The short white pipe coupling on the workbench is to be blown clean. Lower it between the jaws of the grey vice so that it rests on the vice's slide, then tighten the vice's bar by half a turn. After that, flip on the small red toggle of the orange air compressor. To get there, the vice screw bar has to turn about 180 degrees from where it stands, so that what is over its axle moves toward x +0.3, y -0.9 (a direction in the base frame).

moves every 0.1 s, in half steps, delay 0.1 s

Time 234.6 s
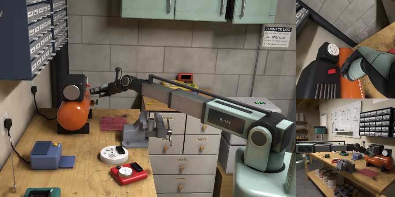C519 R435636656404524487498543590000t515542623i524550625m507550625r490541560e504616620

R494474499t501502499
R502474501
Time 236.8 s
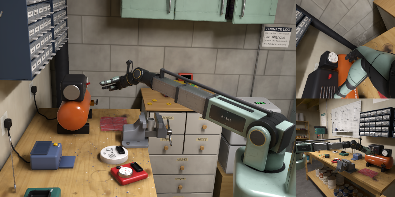C519 R451626658404524487498543590096t515488623i524605624m506606626r490541565e519608621

R536488502
hold
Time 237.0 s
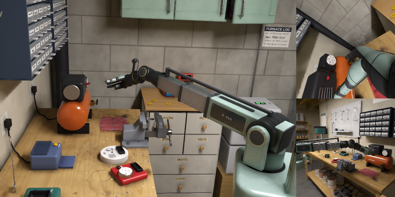C519 R457625659404524487498543590096t515487623i524607624m506606626r490541566e525606621

hold
hold
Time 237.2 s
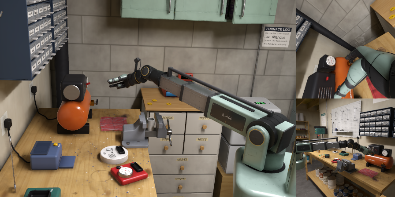C519 R459624659404524487498543590096t515487623i523605624m506606625r490541566e527606621

hold
hold
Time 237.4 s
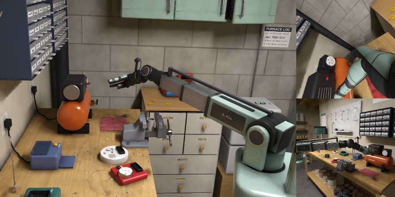C519 R459624659404524487498543590096t515487623i523605625m506606625r490541566e527606621

hold
hold
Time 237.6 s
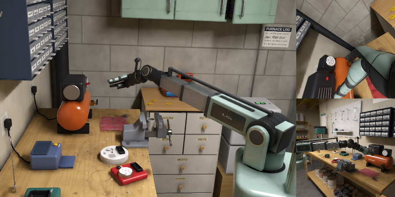C519 R459624659404524487498543590096t515487623i523605625m506606625r490541566e527606621

hold
hold
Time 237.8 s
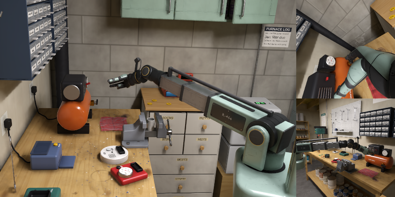C519 R459624659404524487498543590096t515487623i523605625m506606625r490541566e527606621

hold
hold
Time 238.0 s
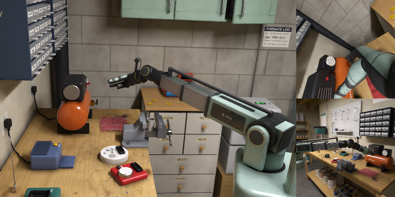C519 R459624659404524487498543590096t515487623i523605625m506606625r490541566e527606621

hold
hold
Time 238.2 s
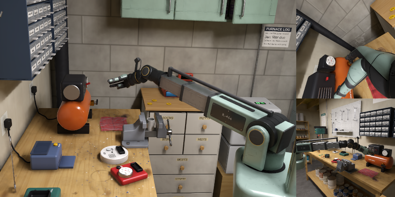C519 R459624659404524487498543590096t515487623i523605625m506606625r490541566e527606621

hold
hold
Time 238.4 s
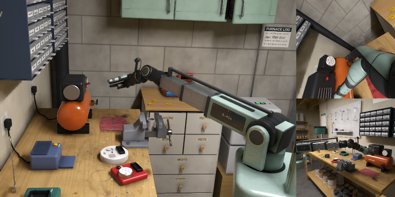C519 R459624659404524487498543590096t515487623i523605625m506606625r490541566e527606621

hold
hold
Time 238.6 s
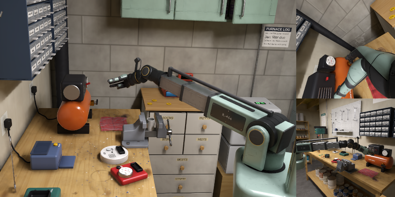C519 R459624659404524487498543590096t515487623i523605625m506606625r490541566e527606621

hold
hold
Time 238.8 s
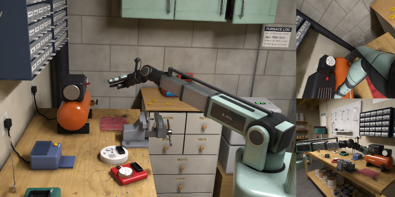C519 R459624659404524487498543590096t515487623i523605625m506606625r490541566e527606621

hold
hold
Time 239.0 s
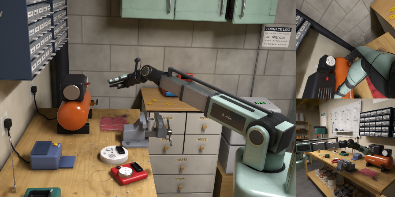C519 R459624659404524487498543590096t515487623i523605625m506606625r490541566e527606621

hold
hold
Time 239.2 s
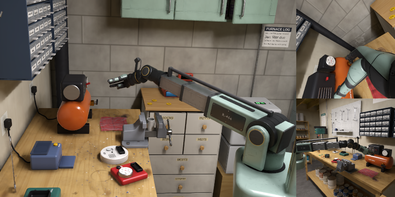C519 R459624659404524487498543590096t515487623i523605625m506606625r490541566e527606621

hold
hold
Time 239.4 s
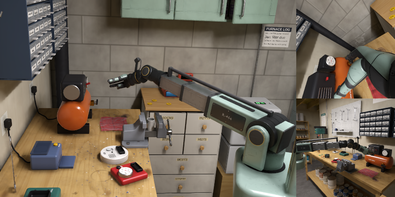C519 R459624659404524487498543590096t515487623i523605625m506606625r490541566e527606621

hold
hold
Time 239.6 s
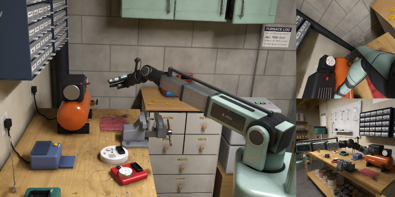C519 R459624659404524487498543590096t515487623i523605625m506606625r490541566e527606621

hold
hold
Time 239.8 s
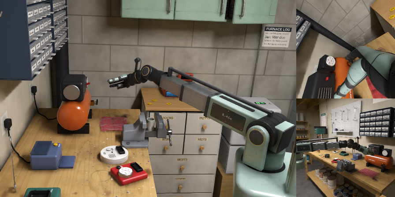C519 R459624659404524487498543590096t515487623i523605625m506606625r490541566e527606621

done
